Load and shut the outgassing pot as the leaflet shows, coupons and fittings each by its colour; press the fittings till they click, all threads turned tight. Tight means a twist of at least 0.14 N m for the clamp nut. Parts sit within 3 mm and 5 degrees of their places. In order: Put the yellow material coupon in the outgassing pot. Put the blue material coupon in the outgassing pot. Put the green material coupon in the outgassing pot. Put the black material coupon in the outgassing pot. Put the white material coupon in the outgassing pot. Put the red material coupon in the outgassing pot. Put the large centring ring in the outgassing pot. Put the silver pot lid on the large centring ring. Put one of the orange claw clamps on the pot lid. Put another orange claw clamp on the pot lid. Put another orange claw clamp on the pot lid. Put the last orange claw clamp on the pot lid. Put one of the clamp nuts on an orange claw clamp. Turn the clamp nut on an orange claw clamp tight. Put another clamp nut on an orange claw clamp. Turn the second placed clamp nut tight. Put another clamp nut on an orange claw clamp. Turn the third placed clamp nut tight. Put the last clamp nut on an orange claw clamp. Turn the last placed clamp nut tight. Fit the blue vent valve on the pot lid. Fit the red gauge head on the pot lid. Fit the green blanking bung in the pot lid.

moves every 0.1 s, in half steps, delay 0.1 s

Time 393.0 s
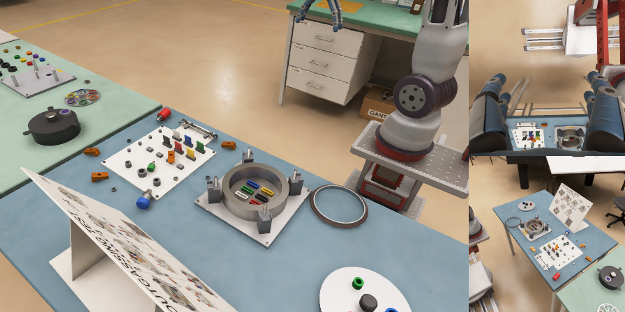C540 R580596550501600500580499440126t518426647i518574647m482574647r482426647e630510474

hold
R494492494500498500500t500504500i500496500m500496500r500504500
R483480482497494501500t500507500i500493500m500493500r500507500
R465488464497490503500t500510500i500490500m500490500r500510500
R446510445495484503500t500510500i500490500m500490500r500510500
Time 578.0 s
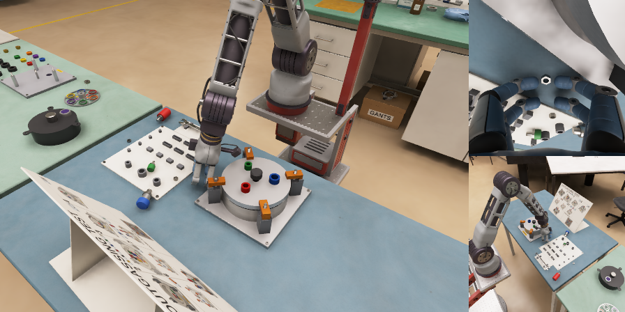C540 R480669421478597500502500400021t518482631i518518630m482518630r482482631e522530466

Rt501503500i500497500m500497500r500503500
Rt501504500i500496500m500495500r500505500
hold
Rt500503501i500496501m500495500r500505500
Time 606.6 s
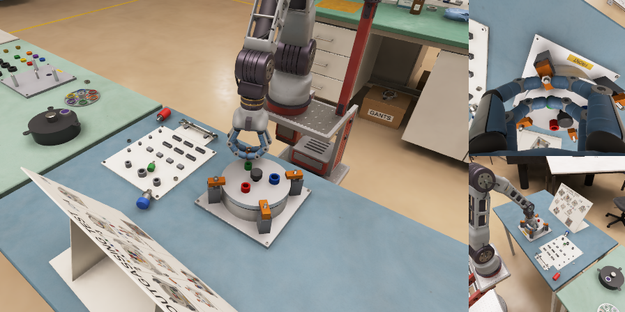C540 R514647422499599487599500490012t518485631i518513631m482507631r482493631e541514487

R513502504500408500500i500491496m500494495r500506495
R508502502500444500500t500505497i500491496m500494496r500507496
Ri500490495m500493496
Rt500505498i500489495r500508496
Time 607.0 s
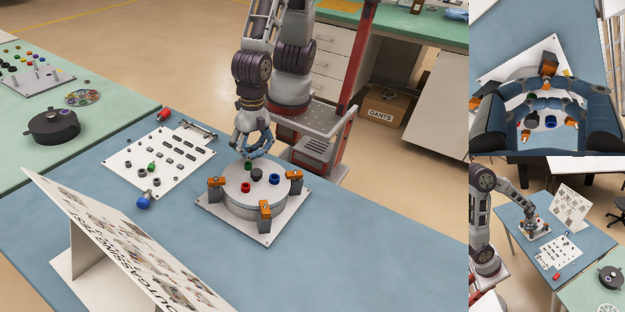C540 R517648423506599489588500548008t518488629i518512630m482506629r482494629e540515486

Rm500492496
R496502501500510500500t500506497i500488494m500491495r500509495
R490502499500546500500i500487493m500490494r500510494
R484502497500582500500t500507497i500486493m500489494
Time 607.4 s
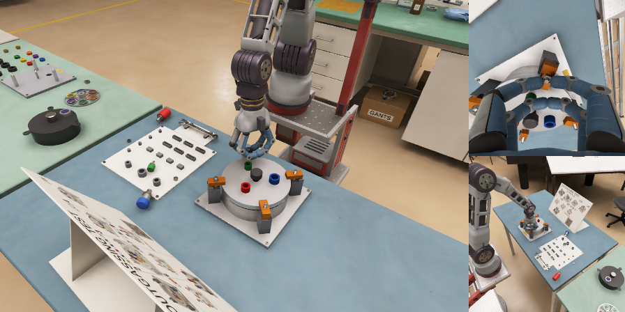C540 R517647423506599489589500546008t518489630i518512630m482506629r482495629e540515486

R484502499500596500500t501507496i500485492m500489493r500511493
R484502503500596500500t501508496i500484491m500488493r500512493
R486502506500596500500i500483490m500487492r500513492
R487502508500596500500
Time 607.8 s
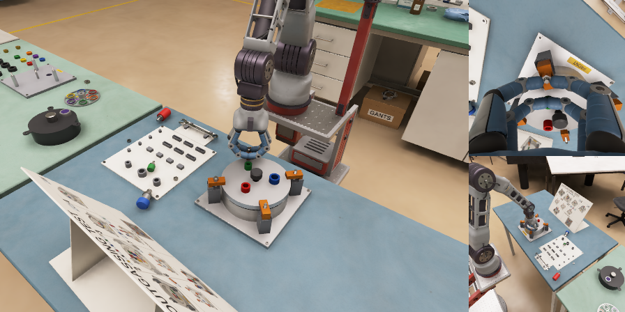C540 R514647422498599487599500483008t519489630i518512631m482506629r482494630e541514487

R488504511500596500500t499510494i500482489m500486490r500514490
R489504513500596500500
R491504514500598500500i500481488m500484489r500516489
R493504515502602501500t500511493i500480487
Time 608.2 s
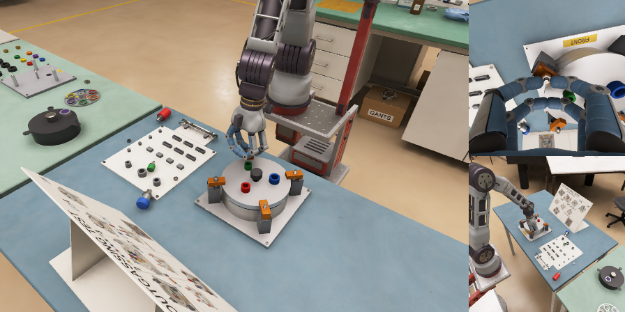C540 R510647424490599492564500423008t518488630i518512631m482506629r482495630e541514487

R496504518502606501500t501512493m500484489r500516489
R501504517499610502500t501512492i500479486m500483488r500517488
R505504518499612502500
R510504516501614503500t500514491i500478484m500482487r500518486
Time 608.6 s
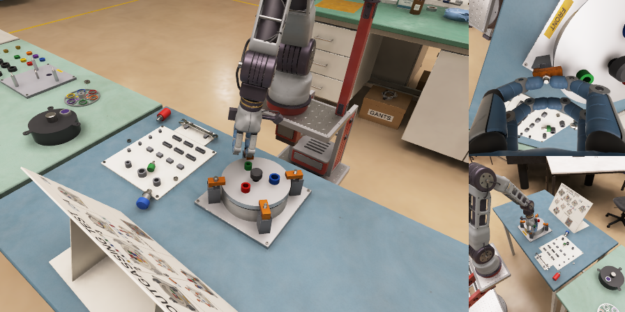C540 R509647428487599502491501400007t519488630i518511631m482505629r482495629e541515485

R512502514502614501500
R515502511500614500500i500477483m500481486r500520485
R517504507499614502500
R518504502501614503500t500515490i500476482m500479485r500521484
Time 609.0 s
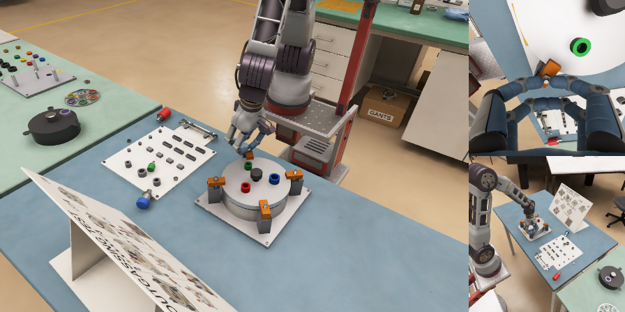C540 R511647432493599511420501440007t519488630i518512631m482505629r482495629e540516483

R520502498502614501500t500516490i500475481m500479484r500521483
R519504493500614500500
R518504491500614500500t500516489i500474480m500478483r500523482
R515504486500614500500t500517488i500473479m500477482r500523481
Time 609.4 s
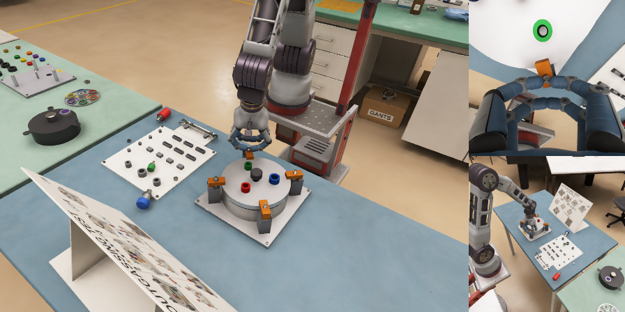C540 R516647433503599514402500520007t519489630i518512631m482505629r482495629e539516483

R512504483502614501500
R509504480502614501500i500472478m500476481r500524480
R507504479500614500500t499518487i500471476m500476480r500525479
R502504482500594500500
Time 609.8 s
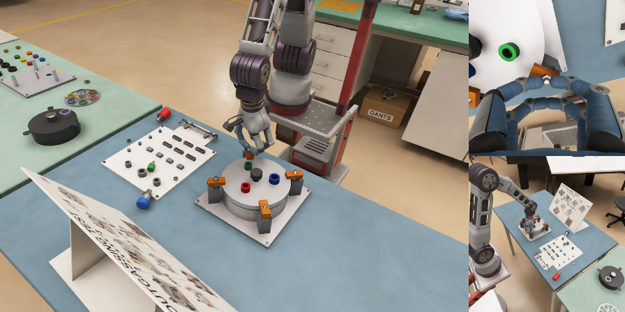C540 R519648430512599508450499587007t519489630i518512631m482505629r482495629e539516483

R498504487500566500500
R499504489500546500500
R499504491500532500500
R500504494500520500500
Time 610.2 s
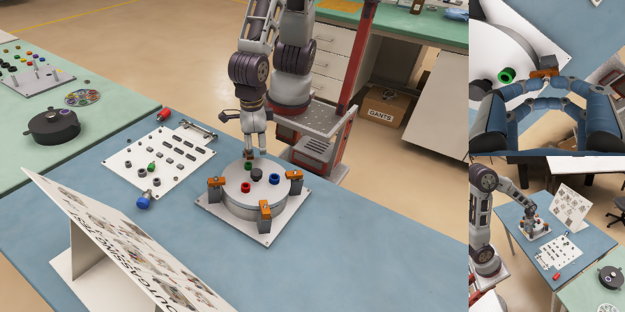C540 R520648428513599500502500600008t516488630i518512631m482505629r482495629e539516484

hold
hold
R499504496501512498500
R498504493501524498500
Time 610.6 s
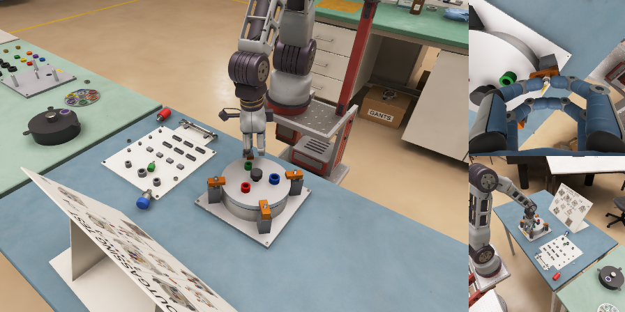C540 R520648427513599499510500600008t516488630i518512631m482505629r482495629e539515485

R498504493500526500500
R498504493500522500500
R497504495500514500500
hold
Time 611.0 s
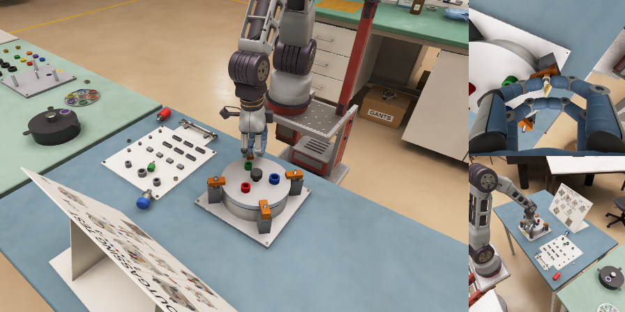C540 R520648426513599497526499597008t516488630i518512631m482505629r482495629e539515485

hold
R500500500500500500500
hold
Rt503519487i499470475
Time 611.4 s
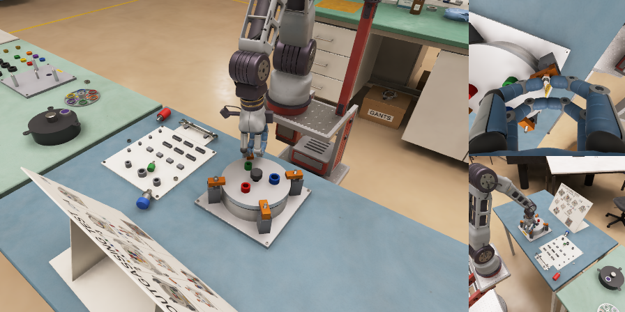C540 R520647426512599497527500596008t516488631i518512631m482505629r482495629e539515485

hold
hold
Rt500519485i499471475m500475479
hold
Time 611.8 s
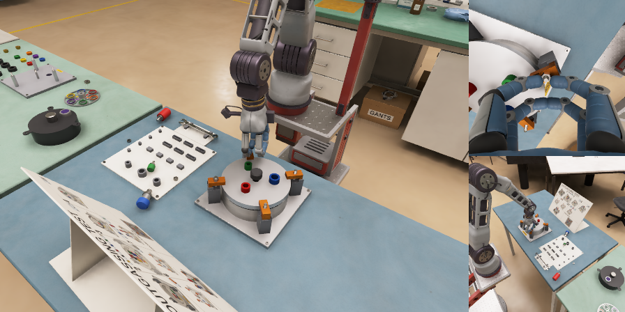C540 R520647426513599497527500596008t519488632i518512631m482505629r482495629e539515485

R494502500t499512492i500481488m500486490r500514489
Rt500501499i500498499m500500499r500501499
Rt500499500i500500501m500502500r500498500
Ri500501500m500503500r500497500
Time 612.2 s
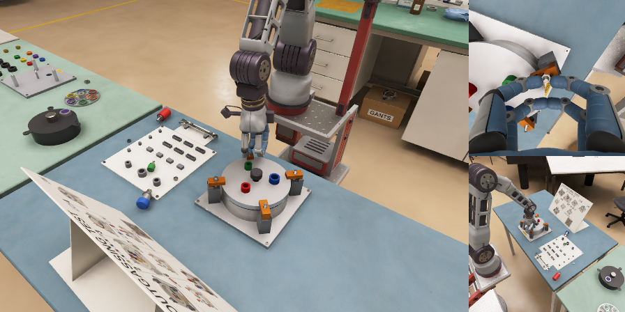C540 R520647426513599497527500596009t519487632i518512631m482506629r482494629e539515485

Rt500498500i500501500m500502500r500497500
Ri500501500m500502500
Rt500495500i500505500m500504500r500496500
Rt500494500i500507500m500509501r500491501
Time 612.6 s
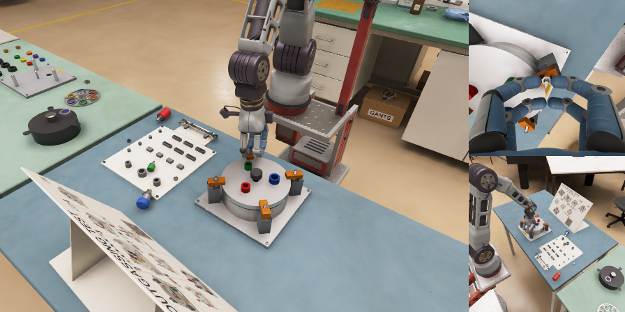C540 R519647426513599497528500596012t519485632i518514631m482509629r482491629e539515485

Rt500497499i500506499
Rt500500499i500501499
Rt500502500i500498500
Rt500502500
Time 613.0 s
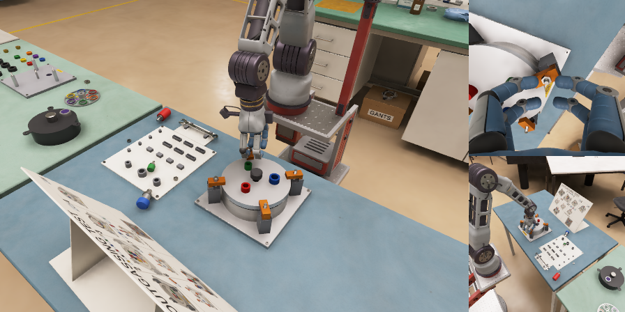C540 R520648426513599497528500596021t519482631i518519630m482517630r482483630e539515485

hold
R499496497m500499500
R499494497501502498500
hold
R500500500500500500500
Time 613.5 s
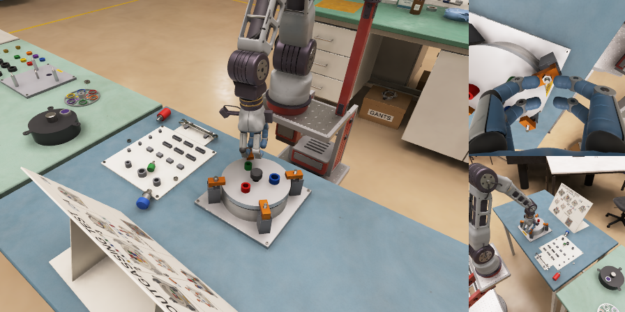C540 R519647426513599497528499596018t519483631i518517631m482517630r482483630e539515485

hold
hold
R501502504500466500500
R501504511500436500500
R499506508500452500500
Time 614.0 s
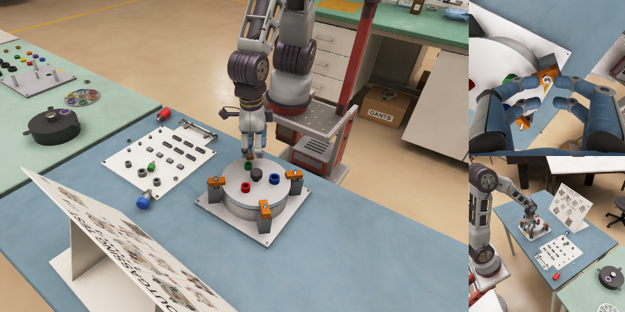C540 R520647427514599499511499599018t519483631i518517631m482517630r482483630e539515485

R499504502t500501500i500498500m500499501r500502501
R500504500500498500500t500505500i500495500m500496501r500505501
Ri500495500m500495500r500505500
Rt499504500i500495500m500495500r500506500
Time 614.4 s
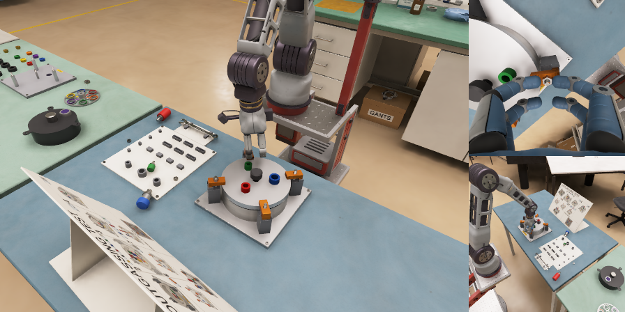C540 R519648428514599501497499600012t519486631i518514631m482515631r482485631e538516484

Rt499500500i500501500m500495500r500506499
Rt500498500i500501500m500495500r500506500
Rm500495500r500505500
Rm500495500r500505500
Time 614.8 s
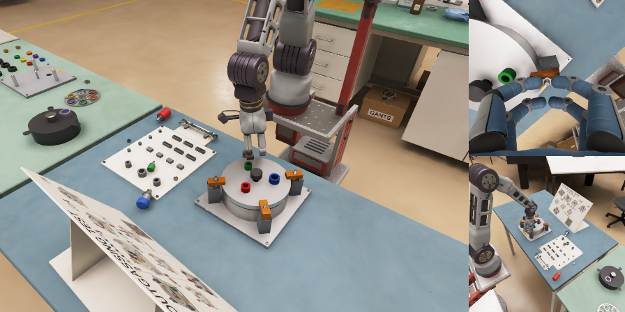C540 R519648428513599501497499600011t518487631i518514631m482509631r482492631e538516484

Rt500507496i500489494m500490493r500510493
Rt500515491i500479486m500481485r500519484
Rt500519486i500472478m500475476r500525476
Rt500518487i500473479m500475478
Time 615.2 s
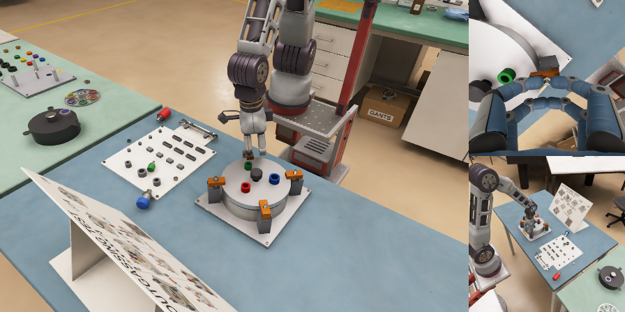C540 R520648428514599501497499600008t519489629i518513630m482505629r482495629e538516484

Rt499519487i500471478m500475479r500525479
Ri500471479m500475480
hold
hold
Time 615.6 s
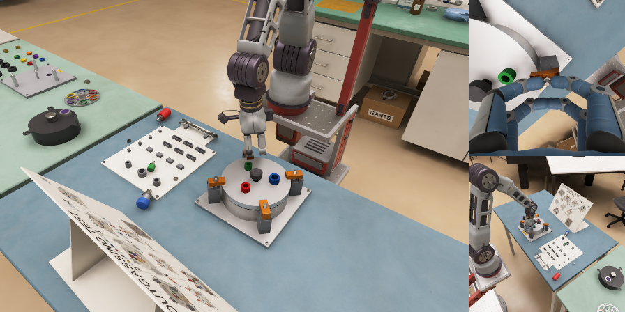C540 R519648428514599501497499600007t517489630i518513630m482505628r482495629e538516484

R501502496500520500500
R500502494500540500500
R500502494500542500500
R500502494500536500500
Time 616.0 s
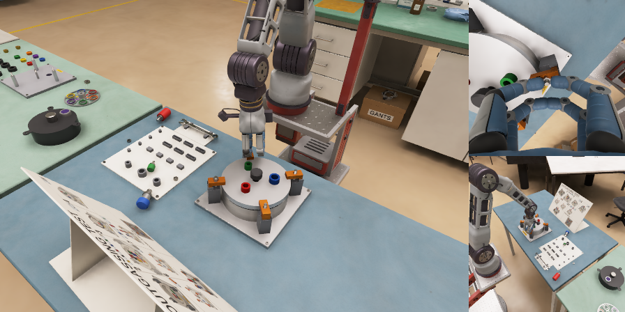C540 R519648427513599499516499599008t516489630i518513631m482505629r482495629e538516484

R499502496500522500500t502519486i499470477
hold
hold
hold
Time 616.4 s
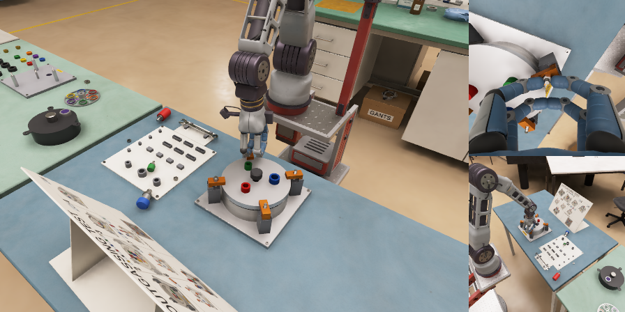C540 R520648426513599497528499596008t517489631i518513631m482505629r482495629e539515485

R500500500500500500500
Rt501519484i499470476
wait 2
R500500500500500500500
hold
Rm500476480
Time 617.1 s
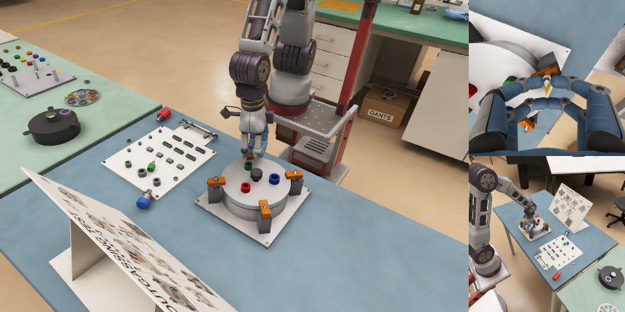C540 R520647426513599497527500596008t518489632i518513631m482505629r482495629e539515485

Rm500477480r500524479
R500500500500500500500
Rr500523479
Rm500478479
Rr500522479
Rm500479480r500521479
Rt500512491i500482488m500489490r500511490
Rt500501499i500498499m500503500r500497500
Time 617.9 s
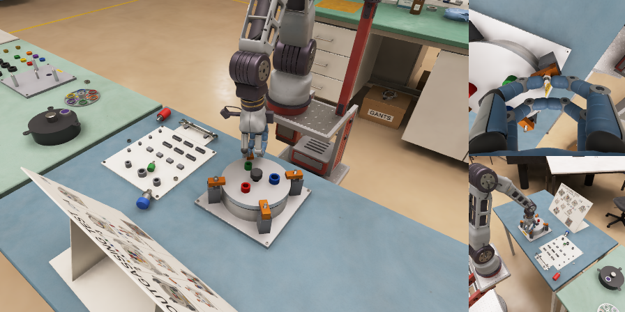C540 R520647426513599497526500597008t519489632i518513631m482505628r482495628e539515485

Rt500499500i500500501m500506501r500495501
Ri500501500r500494501
Rt500498500i500501500r500496501
Ri500502500
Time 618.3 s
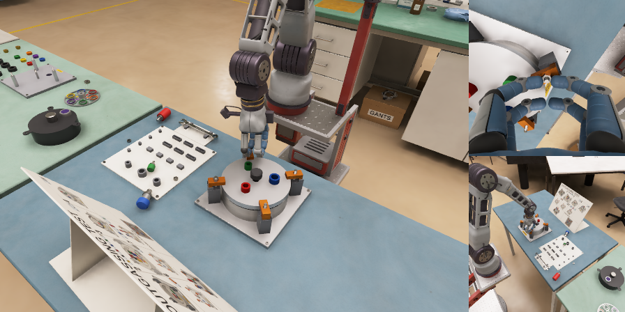C540 R520647426513599497527500596010t518488632i518514631m482510628r482490628e539515485

Rt500495500i500505500m500503500r500497500
Rt500494499i500509499m500508501r500492501
Ri500506499
Rt500498500i500502500m500506502
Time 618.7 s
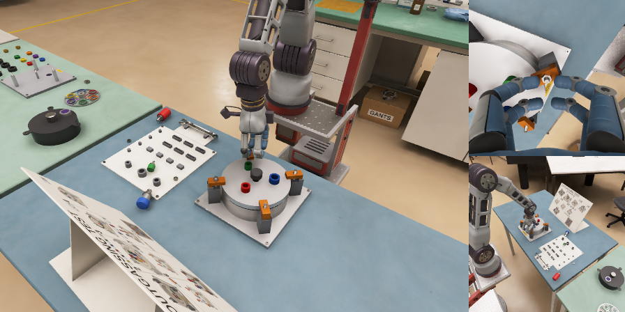C540 R520647426513599497527500596021t518482631i518520631m482515629r482485629e539515485

Ri500498500r500498501
Rt500501500i500497500m500501501
hold
hold
R493478502m500499500
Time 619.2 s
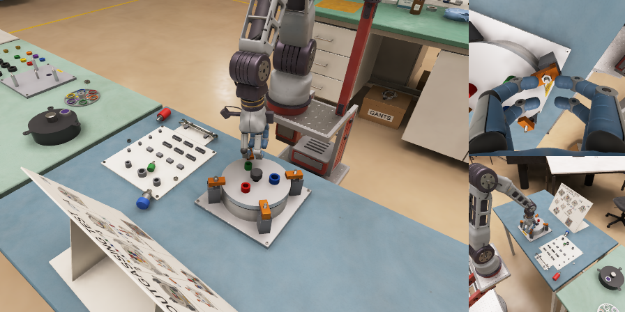C540 R520647426513599497527500596021t518482631i518519631m482519631r482481630e539515485

R479462508500492500500r500501500
R446472525500468500500
R414498540502442501500
R393512552501424503500
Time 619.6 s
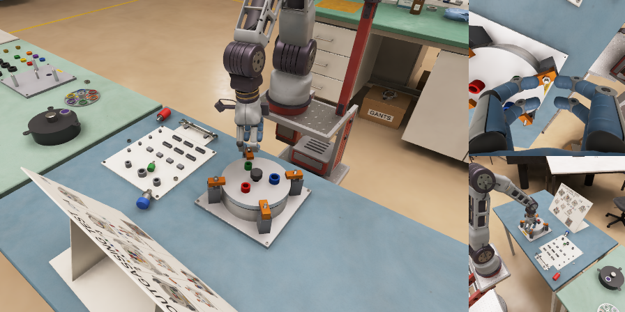C540 R514642428513599498516500599020t518482631i518518630m482518630r482482630e539514489

R384520555499412504500
R381524558499402504500
R379524558498396506500
R380524554496392505500
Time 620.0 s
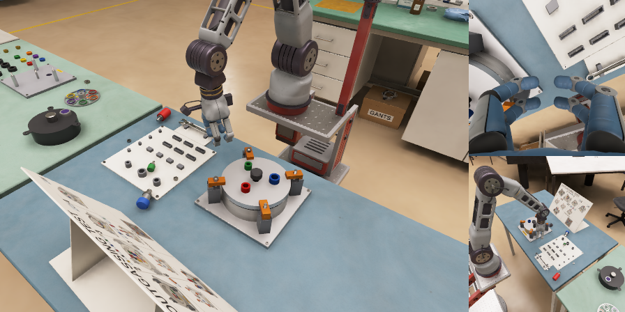C540 R490646440511599505454500589020t518482631i518518630m482518630r482482630e527517488

R381522550496392505500
R382522546497394503500
R384522543497394503500
R383522538495398503500
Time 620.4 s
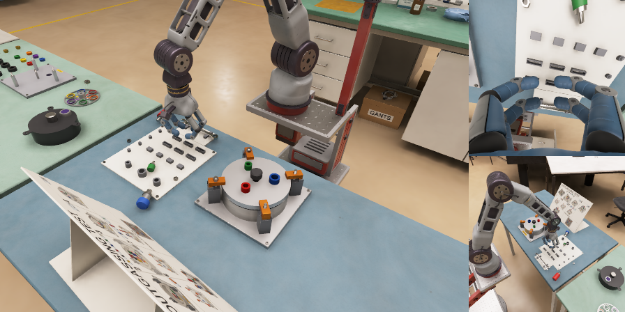C540 R464650451504600507404502529020t518482631i518518630m482518630r482482630e514522488

R383520536496400501500
R380522535496402501500
R376524534496406501500
R378526533497412501500
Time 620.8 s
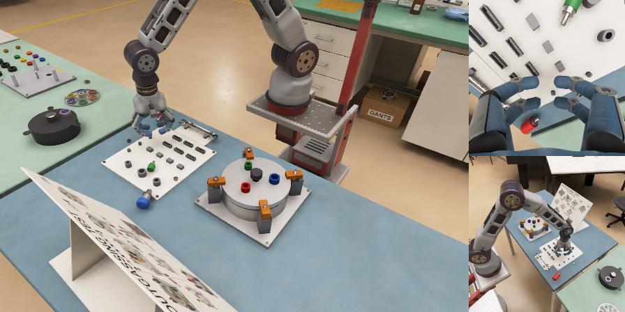C540 R438655459500600504411502455020t518482631i518518630m482518630r482482630e500529490

R385528531498422499500
R415536523498442499500
R452546512500462500500
R480534502499480502500
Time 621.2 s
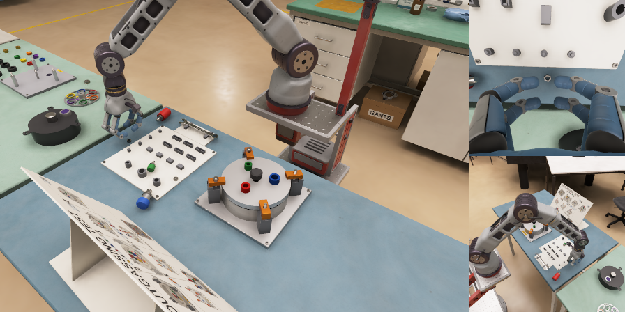C540 R414662465500600501449501414020t518482631i518518630m482518630r482482630e484541492

R494514500
hold
hold
R502508501500492500500
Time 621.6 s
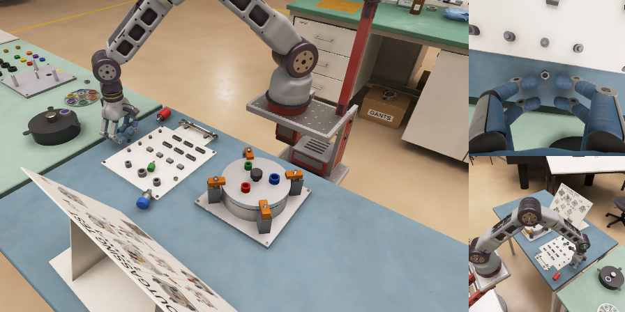C540 R412666466499600501456501410020t518482631i518518630m482518630r482482630e481545492

R504518499501486498500
R504520499501490498500
R502516501
R500512500
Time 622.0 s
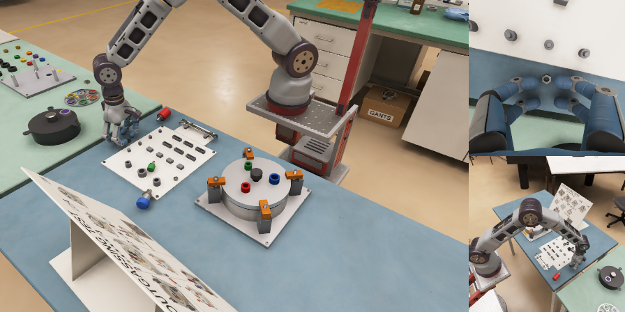C540 R412669465500600501463501407020t518482631i518518630m482518630r482482630e480546491

R500508500
R500506500
Rt500501500i500499500m500499500r500501500
Rt500504500i500496500m500495500r500505500
hold
Rt500504501i500496501
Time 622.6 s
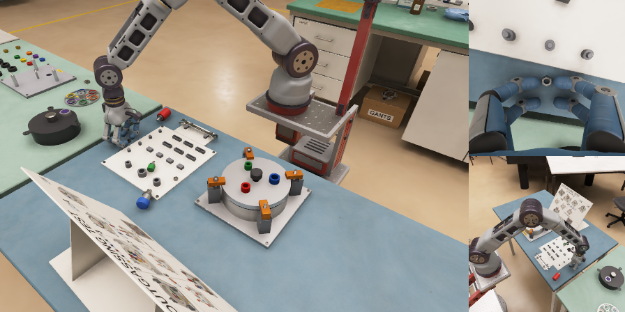C540 R412670466500600501463501407017t518483630i518517630m482517630r482483630e479547491

Rt500503501i500496501m500496501r500504501
Ri500496501m500496501r500504501
Rt500497500i500501500m500496500r500505500
Rt500497500m500495500r500505500
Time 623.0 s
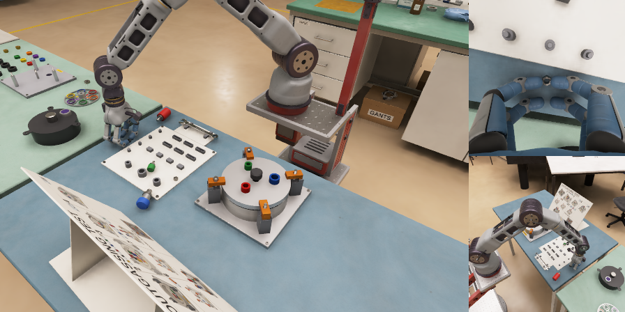C540 R412670466500600501463501407010t518487631i518513630m482511631r482488631e479547491

Ri500502500m500495500r500505500
Rr500505501
Rt500502500i500499500m500499499r500501499
Rt500504499i500495499m500496498r500504498
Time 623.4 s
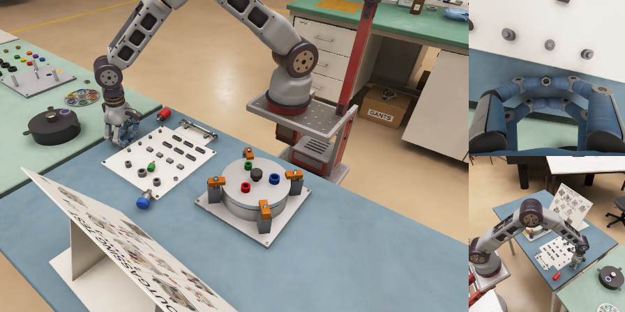C540 R412670466500600501463501407013t518485630i518514630m482507630r482494630e479547491

Rt500506498i500493497m500494496r500505496
Rt500504499i500494498m500495497r500505497
Rt500504499m500495497
Rm500495498r500505498
hold
R500500500
R503480499
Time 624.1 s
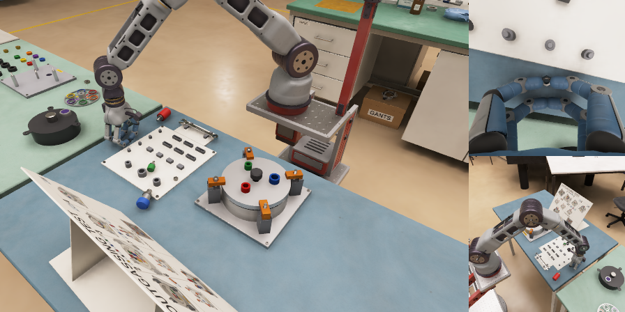C540 R412670466500600501463501407008t518488630i518512629m482506630r482494630e479547491

R508454494500498500500
R528430484500484500500t500504498i500493497m500494497r500506497
R549422472500468500500
R575430457500454500500
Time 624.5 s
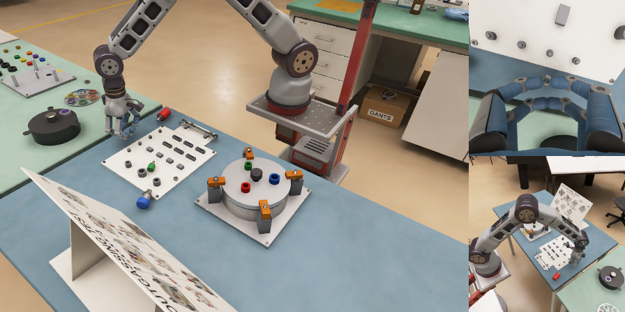C540 R417659463500600501471501404008t518488630i518512630m482506630r482494630e484541491

R593450446500446500500
R605466441500440500500
R609478440501436498500
R612486437501432498500
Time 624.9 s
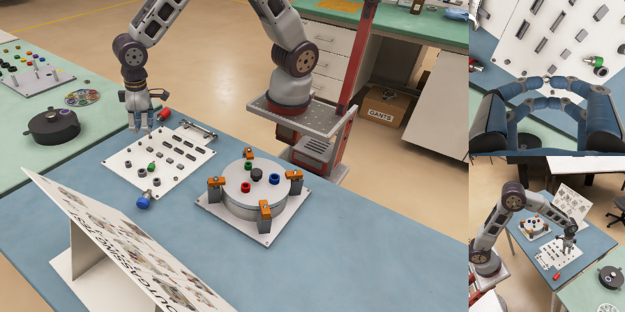C540 R437649452499600501512501401008t518488630i518512630m482506630r482494630e500529489

R612488437501428498500
R614486438498422499500
R616486438498420499500
R620488440501418498500
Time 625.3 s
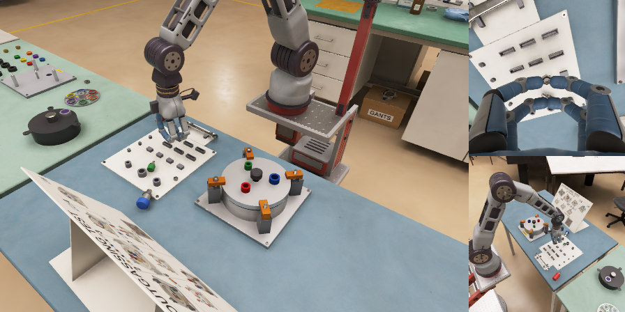C540 R462646438498600500564501423008t518488630i518512630m482506630r482494630e515523486

R620488440501416498500
R621488442499416497500
R621488444499416497500
R622488447501418498500
